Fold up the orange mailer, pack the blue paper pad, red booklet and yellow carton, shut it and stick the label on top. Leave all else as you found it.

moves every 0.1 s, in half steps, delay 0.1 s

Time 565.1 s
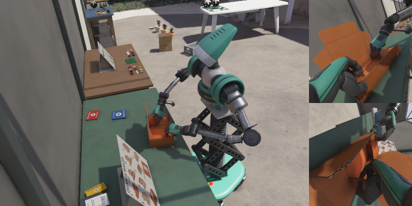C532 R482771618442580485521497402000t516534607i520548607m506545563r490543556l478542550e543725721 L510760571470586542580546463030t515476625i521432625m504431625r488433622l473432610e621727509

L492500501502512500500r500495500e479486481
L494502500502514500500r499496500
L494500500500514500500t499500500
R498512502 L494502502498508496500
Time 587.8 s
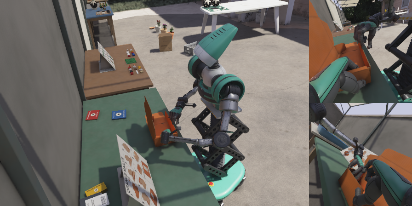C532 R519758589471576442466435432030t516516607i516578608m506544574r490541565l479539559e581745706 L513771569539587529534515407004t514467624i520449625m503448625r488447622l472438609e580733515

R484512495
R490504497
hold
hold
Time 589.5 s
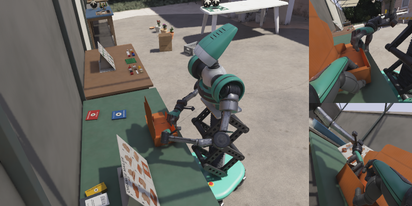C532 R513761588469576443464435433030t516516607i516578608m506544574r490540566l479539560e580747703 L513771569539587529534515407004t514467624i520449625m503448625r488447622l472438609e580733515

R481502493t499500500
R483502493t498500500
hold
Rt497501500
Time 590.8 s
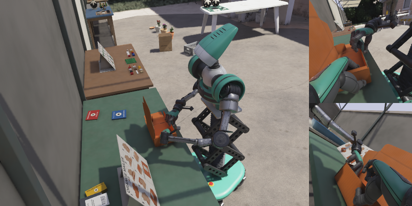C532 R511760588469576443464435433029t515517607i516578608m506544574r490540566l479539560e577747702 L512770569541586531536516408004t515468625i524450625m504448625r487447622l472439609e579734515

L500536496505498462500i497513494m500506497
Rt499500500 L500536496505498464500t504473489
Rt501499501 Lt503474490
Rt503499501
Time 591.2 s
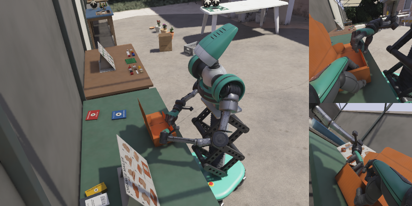C532 R511761588469576443464435433029t513517606i516578608m506544574r490540566l479539560e577747702 L511771570542585531537515408004t515467625i522448626m504448626r487447622l472439609e578734516

Li498513494
Lt502475490
R494500500t500496504i499504504 L503532492508498467500t502481493i498510496m501505497r501504499
R497490518t499492511i499509513 L499524492504494476500t500493498i499503499m500502499r500501500
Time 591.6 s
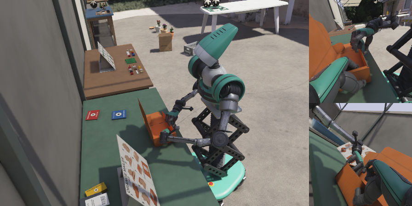C532 R511761588469576443464435433030t516516607i516578608m506544574r490540566l479539560e577747702 L511771570542585531537515408004t515467625i522448626m504447626r487447622l472439609e578734516

R497480542500502498500t499489515i499512517 L497516492501490486500t500501500i501500500m500499500r500499500l500499500
R481470572500504494500t499490513i500508512 L496508496501492492500t500501500i501499500l500498500
R467466595499508486500t503494507i500504505 L498498500500496498500t501501500i501498500m500498500r500498499l500497500
R463486599496518472500t500497502 L494488502494500506500t501501500i500497500m500497500r500497499l500497500
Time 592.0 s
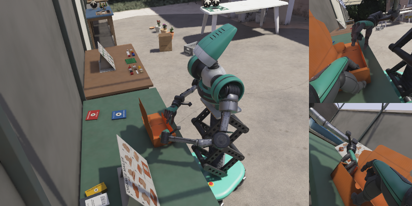C532 R509756599470577444461436434049t515503624i515591625m506544574r490540566l479539560e577742711 L510772569538588530540514409008t514470625i522447626m504446626r487446623l472438609e580734515

R465512595493528460500t501499500e535462536 L492484501487502517500t501504500i500493500m500493500r500495500l500495500
R466528593493532452500t498499500e542474521 L492488501480504523500t500508499i499486500m500488499r501492499l500489500
R466530591493532450500e533476518 L494494502474506526500t500512499i499484499m500487499r501488499l500486501
R464528591493534452500e527478514 L490502503472506526500t500514500i499482500m500486500r501485500l500484500
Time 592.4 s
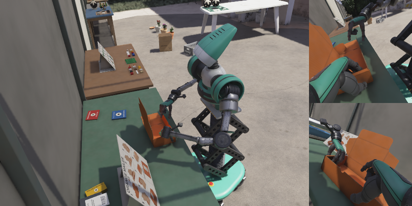C532 R502758620484581444432450447051t515502625i515592626m506544574r490540566l479539560e581732722 L508770569525595518536508407023t515475625i522437626m504437625r487439622l472429609e582732513

R464524593493534452500e521478513 L488508503470504524500t500508500m500487500
R465518595493534450500 L490518505471504518500t500503500r500490500l501496499
R463510597493534450500 L492522507473502512500t500499500l501501500
R461496599491534453500 L496526506484502507500l500503500
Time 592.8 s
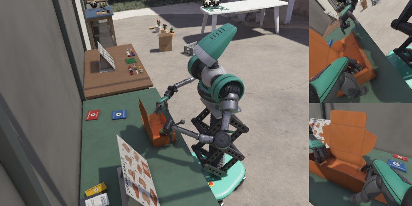C532 R495762639499581441408476469051t515501625i515592626m506544574r490540566l479539560e585727726 L505772569509599496533493406047t515485624i521423626m503423625r488424622l472417609e582731511

R462484593491532457500 L500526504
R476486558494520472500 L502528502500500500500
R491496521 L504534498
L504534496i500496501
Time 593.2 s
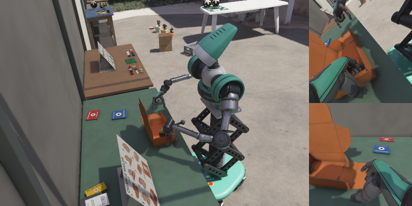C532 R490759654508576436401500487051t515502625i515592626m506544574r490540566l479539560e585724728 L505775570506600493533492406044t515484625i521426625m504424624r487422621l472420609e581731512

L506534494i499494501m501497502
Li499493502m501496503
Li499491502m501495503
R496506494 L505532492i499490502m501494503
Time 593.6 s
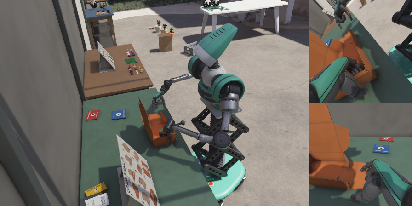C532 R490759654508576436401500487051t515502625i515592626m506544574r490540566l479539560e585724728 L504775571505600495533493406043t515484625i521428624m504426624r487422621l472420609e581732513

R492530478 L504530494i499489502m501493503
R491552459 L502526498i499488502m501492503
R494540444500508500500 Li499487502m501492503
R494516442500518500500 Lm501491503
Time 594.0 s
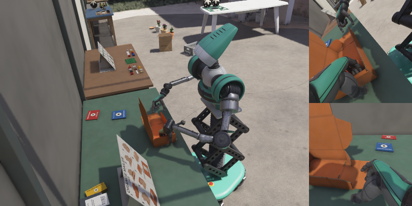C532 R489766649508577436401500487051t515502625i515592626m506544574r490540566l479539560e582726727 L504775571505600494533493406043t515484625i521427625m504425624r487422621l472420609e581732513

R475502452500524500500 Li498485501
R449500463500526500500 L502528498i498484501m501490503
R441502462500524500500 Li498484501m501490503
R451502455500516500500t501501500 Li498483501m501489503
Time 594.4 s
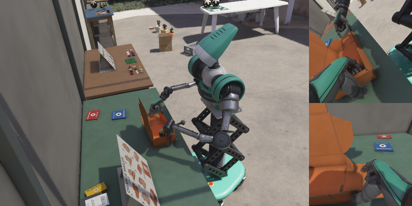C532 R482767639496576435400499505052t514501625i515592626m506544574r490540566l479539560e581739715 L504775570505600494533493406044t515484625i521426625m504425625r487422621l472420609e581732513

R472502446502498500500
R490502441502478500500 Li498482501
R502504440500468500500t502501500 Li498481500m501488503
R508504441498466500500t503500500 Li497481500m501488503
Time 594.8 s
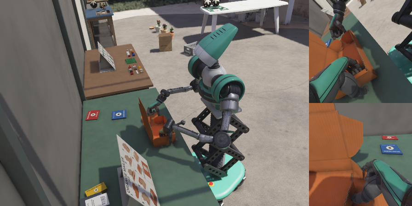C532 R478767627500577436400499498050t514503625i515592626m506544574r490540566l479539560e572745707 L505775570505600494533493406044t515484625i521426625m504424625r487422621l472420609e581732513

R508502443500470498500t502500500 Li498481500m501488503
R506502445500474498500t502506500i501494500m500500499r500500499l500500499 Li498483500m500488503
R506502443500476500500t501508500i501492500m500500497r500500497l500500497 Lm500489503
R506502445500478500500t501509500i501490500l501500497 Li500488500m499489503
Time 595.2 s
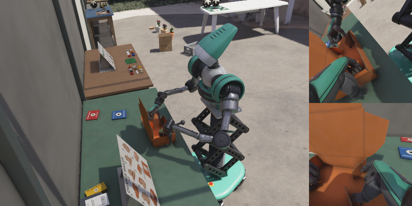C532 R480767616515577438403500477045t515506625i514589626m506544574r490540565l479539559e562744706 L504775571505600494533493406049t515484625i520419625m505422625r487422621l472420609e581732513

R503500460500486500500t501504500i501495500m500500497r500500497 Li500489500
R502500478t500499500i500501500m500500497r500500497l501501498 Li500490500
R516502497t500495500i500505500m500500497l500500498 Li501491500m499490503
R529502510t500494500i500506500m500500497r500501498l500500498
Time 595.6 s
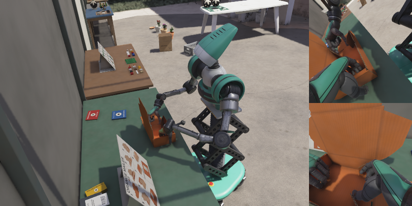C532 R482767609520577439405499469037t515512625i515583626m506544570r490540562l479540556e557745703 L504775570505600495533493406049t515484625i520418626m505421625r487422621l472420609e581732513

R525502514t500494500i500505500m500500499l500500499 Li501492501
R509502515t500495500m500500501r500501500 Li502493501m498490503
R486504527i500503500m500500502r500500502l500500501 Li502494501
R467502540t500497500m500500503l500500502 Li502494500m498491502
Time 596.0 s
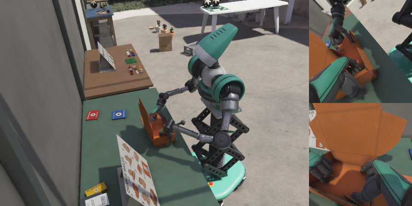C532 R487767612519577439405499469045t515506625i515588626m506544568r490541560l479540555e561744706 L504774571505600495533494406049t515484625i520419626m505421626r487422621l472420609e581732513

R461502543r499500502 Li502495500
R465500541t500498500m500500502r499500502l500500502
R476502534 Li502495500m499493503
R484500529i500501500m500500501 Lm499494503
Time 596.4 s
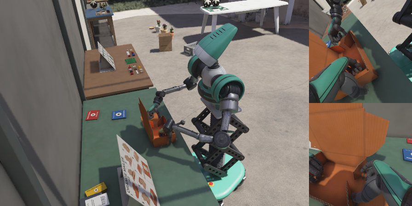C532 R480767621519577439405499469048t515504625i515589626m506544571r490540563l478540557e559741711 L504775571504600495533494406049t515484625i521420626m504420625r487422621l472420609e581732513

R485492541t500499500m500500501r500500501 Li501496500
R482484551 Li501497500m499495503
R486488535t500498500i500502500m500500502r500500502l500500501
R493498513m500500502 Li500499500m500495503
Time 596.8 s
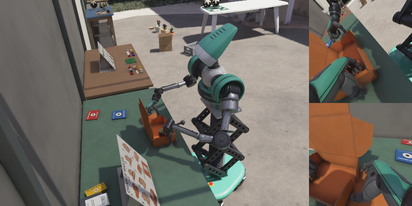C532 R477765630519577439405499469049t515503625i515590626m506544572r490540564l478540558e559737716 L504775571504600495533494406050t515484625i522418625m503421625r487422621l472420609e581732513

Li500501500m500495503
Rl501500501
Li500502501
Rl501499501 Li499503501m500495503
R500500498 Li499503500
R500502498 Li499504500
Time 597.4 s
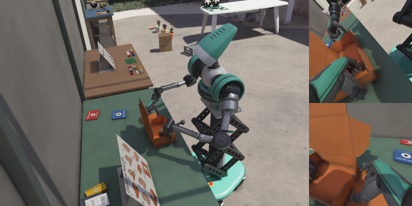C532 R477765631520577439405499469051t515502625i515592626m506544574r490540566l479539559e559736717 L504775571504600495533494406049t515484625i522419626m503421626r487422621l472420609e581732513

Li499505500m501495503
R498502498 Li499505500m501495503
Li499506500
Li499506499m502495502
R495498508500490504500t500502499i500496497 Li499507499
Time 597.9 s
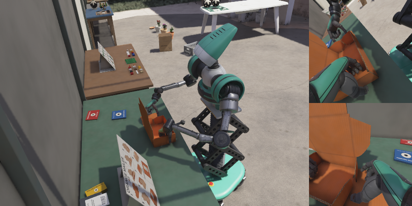C532 R477765631520577439405499469051t515502625i515592626m506544574r490540566l479539560e559736717 L504775571504600495533494406049t515484625i522419626m503422625r487422621l472420609e581732513

R486494529503476512500t500506494i500491488
R481492539507462520500t500510487i501489483 Li499506500
R482496531508456524500t501511486i500493490
R487500521508452524500t500509497i500494500m500500499r500500499l500500499e472496494
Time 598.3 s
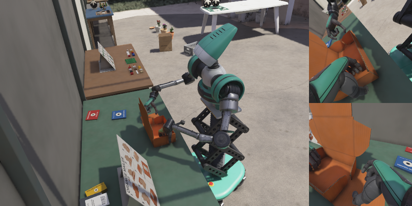C532 R475764637523581446414491450036t515511616i516580612m506544574r490540566l479539560e556732720 L503775571504600495534494406047t515484625i521422625m504422625r487422621l472420609e581732513

R489502519508452524500t500500497i500499497m500500501r501500500l500501500
R489500519508452526500t500502497i501498499m499500500
R489500519508452526500t501510493i502491496m500500498r500500498l500500498 Li499506500
R491502519508452526500t500499497i500501498m499500500r499500500l500499500
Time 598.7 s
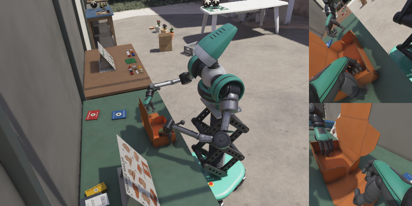C532 R473764642524588459440481423030t516516611i516577610m506544574r491540566l479540560e549731718 L503775571504600495534494406047t515484625i521422625m504422625r487422621l472420609e581732513

R491502519508452524500t500501501i500499499m501500500
R491502519510452523500t500496498i499504498m500500501l500500501
R489502519510452525500t500498498i500503499r500500501
R491502519508452526500
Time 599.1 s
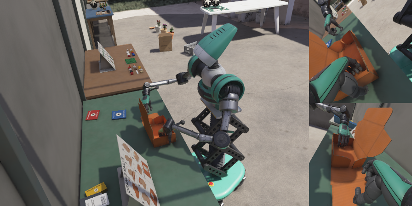C532 R471765647519594473475478406027t516518608i516576608m506544574r490540566l478539559e542730716 L503775571505600495534494406047t515484625i521422625m504422625r487422621l472420609e581732513

R491502519508452524500
R491508519508452524500
R493518519508452526500 Li499507500m501496503
R495536514507462520500
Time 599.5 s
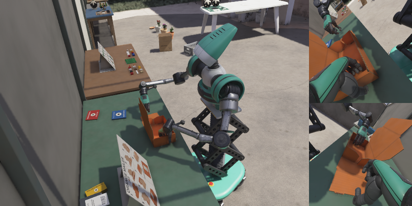C532 R469766652509598483514482403030t516516607i516578608m506544574r490540566l478539559e535728713 L503775571505600495534494406047t515484625i521422625m504422625r487422621l472420609e581732513

R496560506505480510500
R498564498
R500550494 Li499506499m501495503
R501530490
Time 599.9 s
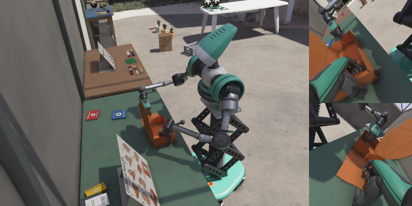C532 R469777654505599486528486405030t516516607i516578608m506544574r490540566l478539559e533729710 L503775572504600495534494406047t515484625i521423626m504423625r487422621l472420609e581732513

R505512482
R506510477 Li500499500
R506510475500500500500 Li501495501m501496503
R507510479
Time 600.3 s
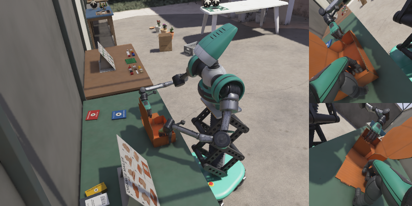C532 R469779651503599487527487405031t516515607i516578608m506544574r490540566l478539559e534730709 L504775571504600494534493406045t515484625i520427625m504422625r487422621l472420609e581732513

Li501495500
R505510486
Rt500503499 Li501494501
Rt500504499 Li500494501
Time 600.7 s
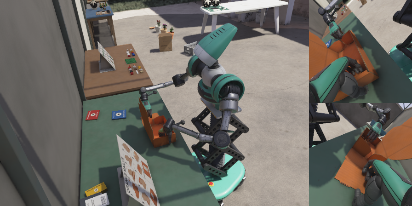C532 R470779650503599488528487405033t516513608i516578608m506544574r490540566l478539559e534730709 L504775571504600494534493406045t515484625i521425625m504422625r487422621l472420609e581732513

Li500494501
R500506494498498496500t499498507i499506508 Li500493501
R492498505498496496500t498493515i499511517
R489480509t492491516i499511515 Li500492501
R491460509498502498500t496492512i500506508
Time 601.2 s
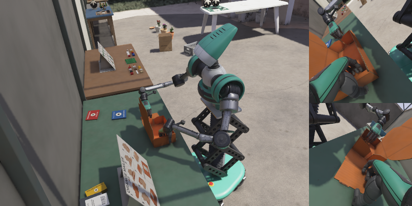C532 R469777651504599487529487405035t518514613i515585617m506544574r490540566l478539559e533730708 L504775571504600494534493406047t515484625i521424625m504421625r487422621l472420609e581732513

R494458500495514492500t496492504i500502502
R497464492493530482500t504496501
R501480486492544474500t502496500 Li500493500m500498504
R503490484492548472500
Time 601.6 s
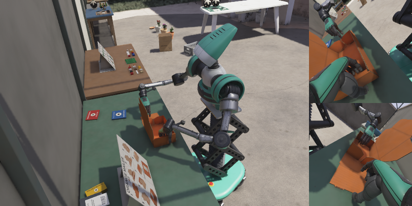C532 R469769651508598484518483403046t513506624i515592625m506544574r490540566l478539559e533729710 L504775571504600494533493406047t515484625i521424625m504421625r487422621l472420609e581732513

R503496486492548474500t500497500
R501498488494550474500 Li500495500m500497503
R503498486494550474500
R503498484492548474500e534502522 Li500497500
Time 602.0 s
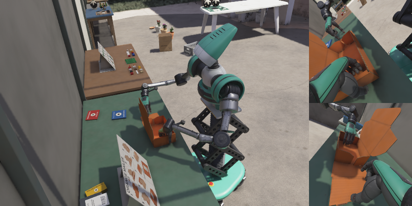C532 R470767648520595474478478405051t515502625i515592625m506544574r490540566l478539559e540731713 L504775571504600494533493406048t515484625i521420625m504423625r487422621l472420609e581732513

R503498486492548474500e534502522 Lm500496503
R503498486492548474500e535502518 Li500498500
R503498486492550474500 Li500499501
R505498486492550474500
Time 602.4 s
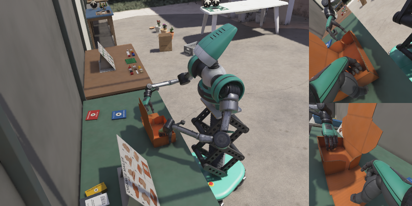C532 R471766644525588460442481421051t515502625i515592625m506544574r490540566l478539559e547731717 L504775571504600494533493406048t515484625i521420625m504423625r487422621l472420609e581732513

R505498486492548474500 Li500500501
R505498486492548474500
R508502475494546476500 Li500501500m500495503
R515506455494540478500
